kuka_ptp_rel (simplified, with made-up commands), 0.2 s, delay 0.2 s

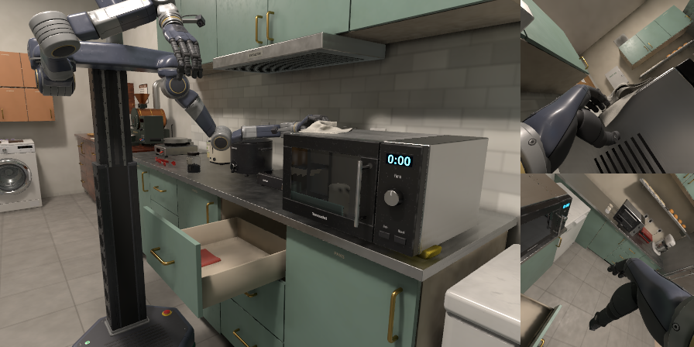R joints 0 109 -72 69 67 -99 64, 538 61 1361, 0 0 -100, 100 0 0, 96, tips 15 -12 123, 21 106 124, 4 106 125, -13 107 122, -28 104 102. L joints 79 45 -34 54 121 -59 -91, 530 605 1176, 87 -9 -48, -48 5 -88, 55, tips 15 -12 125, 21 -82 125, 4 -82 126, -12 -82 122, -28 -84 109. Torso joints 743. Camera 1411 -347 1271, -78 59 -19, 60 80 0

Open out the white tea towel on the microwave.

L: PTP_REL {A1 -0.11, A2 0.04, A3 0.03, A4 -0.05, A5 0.01, A6 0.06, A7 -0.02}
L: GRIP(55.0)
